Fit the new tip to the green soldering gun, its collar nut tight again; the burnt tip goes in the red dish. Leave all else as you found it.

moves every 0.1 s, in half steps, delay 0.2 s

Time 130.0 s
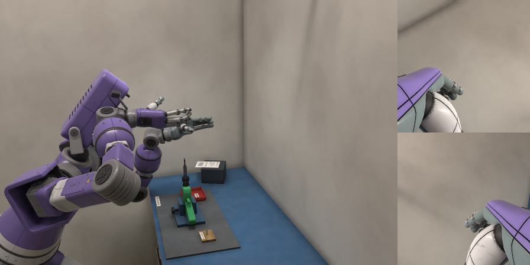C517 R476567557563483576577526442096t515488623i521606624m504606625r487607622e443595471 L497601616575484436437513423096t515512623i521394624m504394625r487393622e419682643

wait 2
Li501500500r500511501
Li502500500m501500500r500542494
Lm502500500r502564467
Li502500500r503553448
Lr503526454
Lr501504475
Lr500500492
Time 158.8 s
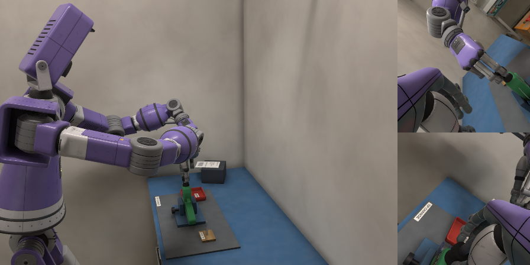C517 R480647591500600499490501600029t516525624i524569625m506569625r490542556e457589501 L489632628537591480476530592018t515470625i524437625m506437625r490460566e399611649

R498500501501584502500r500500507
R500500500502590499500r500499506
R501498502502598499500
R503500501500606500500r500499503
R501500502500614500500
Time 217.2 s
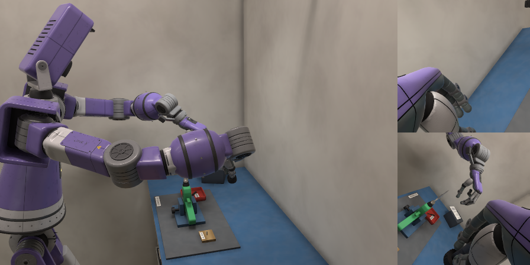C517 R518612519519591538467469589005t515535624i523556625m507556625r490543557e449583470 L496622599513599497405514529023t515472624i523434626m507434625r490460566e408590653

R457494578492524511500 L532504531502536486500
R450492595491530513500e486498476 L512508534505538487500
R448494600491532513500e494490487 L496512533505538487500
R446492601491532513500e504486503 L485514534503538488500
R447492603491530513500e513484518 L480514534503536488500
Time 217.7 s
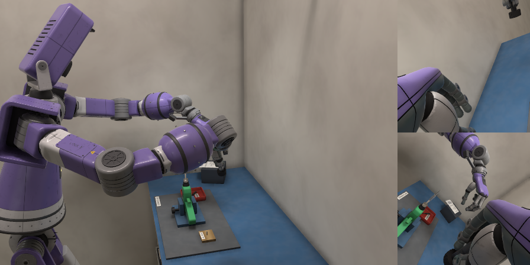C517 R510611535517594528487474596005t515535624i523556625m507556625r490543557e445585464 L507623607523597493422522559023t515472624i523434626m507434625r490460566e410591651

R447492603491530513500 L479516534503536488500
R448494600489532514500 L478516533504536489500
R446492601488532512500 L478514533504538489500
R447492603488532512500 L479514534505538487500
R448494600491532513500 L479516534505538487500
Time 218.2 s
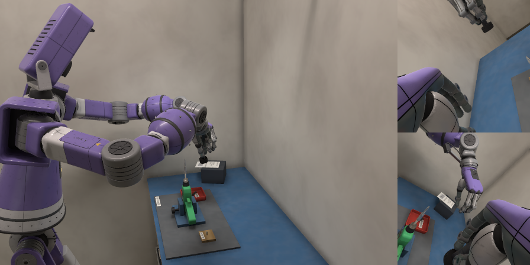C517 R496609561512598514517484597005t515535624i523556625m507556625r490543557e450581470 L503627615530594487449528581023t515472624i523434626m507434625r490460566e406595653

R450496596491532513500 L480516532504538489500
R457504582492526511500e522480578 L482514528502534490500
R467512562493520508500 L485510525503528492500
R480520538496514506500 L488508517504520494500
R488524521499508503500 L494504510503512496500
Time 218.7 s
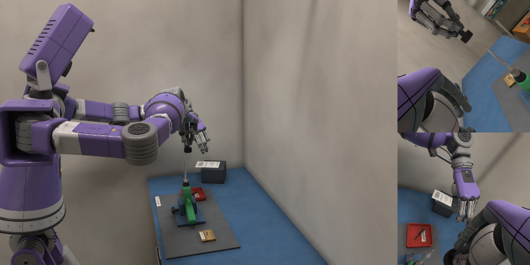C517 R483609586503600502543497590005t515535624i523556625m507556625r490543557e457575490 L498630623535591478482529594023t515472624i523434626m507434625r490460566e408596651

R494524507 L496504506502506499500
R497518504
R500508500
hold
hold
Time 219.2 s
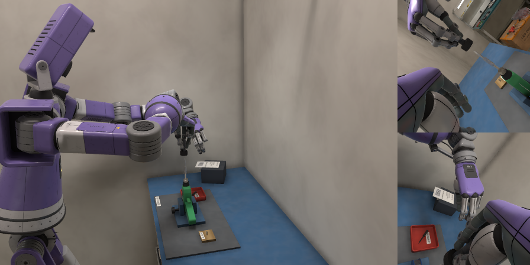C517 R480614591500600500550499587005t515535624i523556625m507556625r490543557e458577496 L496632626535590476493528596023t515472624i523434626m507434625r490460566e409595650

hold
R500502500499500498500
R500506500500500496500
R500510500502500495500
R500514500502500495500
R500528500
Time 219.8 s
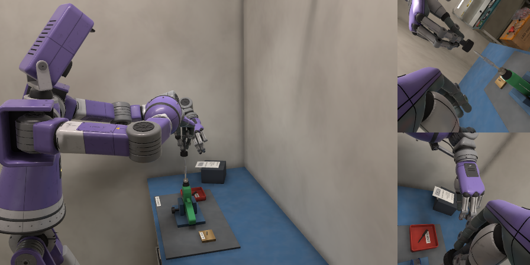C517 R480615591502600500550499587005t515535624i523556625m507556625r490543557e458577496 L496632626535591476493528596023t515472624i523434626m507434625r490460566e409595650

R500544500
R500548500
R500540500
R500522500
hold
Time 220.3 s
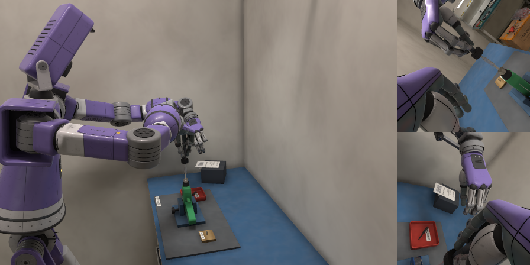C517 R480623591504600501549497587005t515535624i523556625m507556625r490543557e458582495 L496632626535591476493528596023t515472624i523434626m507434625r490460566e409595650

R500500500
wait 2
R500502500
R500504500501500497500
R500506500
R500506500501500497500
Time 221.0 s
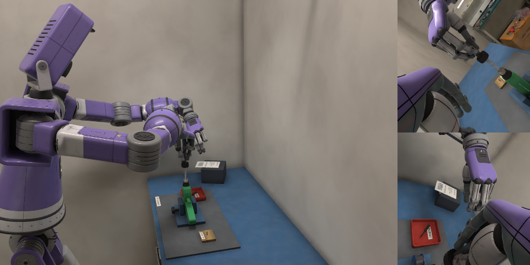C517 R480626591504600501549497587005t515535624i523556625m507556625r490543557e457584495 L496632626535591476493528596023t515472624i523434626m507434625r490460566e409595650

R500508500
R500512500
R500512500
R500514500
hold
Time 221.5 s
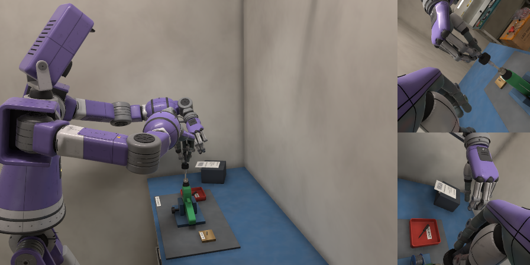C517 R480628592506600502549495587005t515536624i523556625m507556625r490543557e457585495 L496632626535591476493528596023t515472624i523434626m507434625r490460566e409595650

R497510499
hold
hold
R500510500
R500522500e498504501
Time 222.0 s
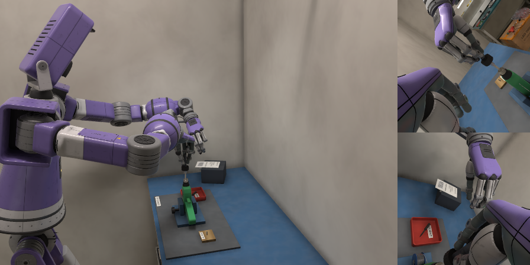C517 R480630592506600502549495587005t515535624i523556625m507556625r490543557e457586495 L496632626535591476493528596023t515472624i523434626m507434625r490460566e409595650

R500534500
R501540502i500498499m499496498
R500542500
R500534500
R500522500
